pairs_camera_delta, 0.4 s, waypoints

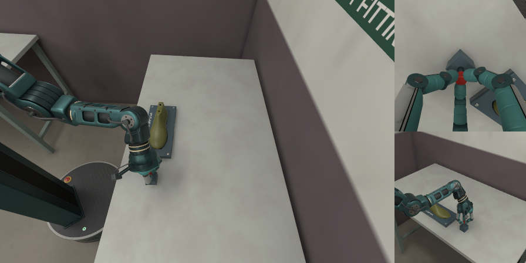R -175 152 677, -4 57 82, -21 -81 55, 10, tips 0 -12 151, 12 7 151, -12 7 151. Base. Camera 724, 4 -57 -82

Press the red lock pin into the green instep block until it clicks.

position x=+1 y=-9 z=-13 grip=+24 thumb thumb_x=+0 thumb_y=+30 thumb_z=-22 index index_x=-37 index_y=-21 index_z=-35 middle middle_x=+38 middle_y=-22 middle_z=-37
